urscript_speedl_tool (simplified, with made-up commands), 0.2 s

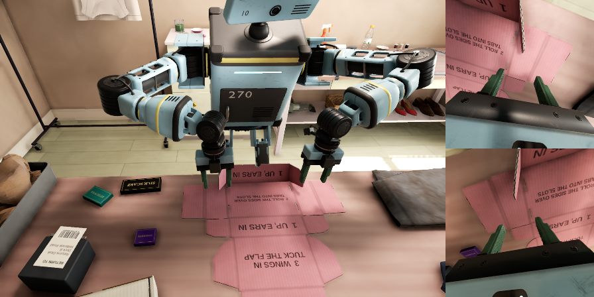R -9 584 579, 8 99 -6, 100 -8 4, 64. L 306 582 603, -8 99 -7, 99 8 12, 64. Base. Camera 687, 1 61 79, 100 -1 0

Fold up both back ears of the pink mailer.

right: speedl(in_tool([-0.178, -0.048, 0.053, -0.09, 0.23, -0.15]), a=5)
right: rq_move(103)
left: speedl(in_tool([-0.179, 0.047, 0.050, 0.09, 0.23, 0.14]), a=5)
left: rq_move(104)
set_base([0.000, 0.000, 0.00])
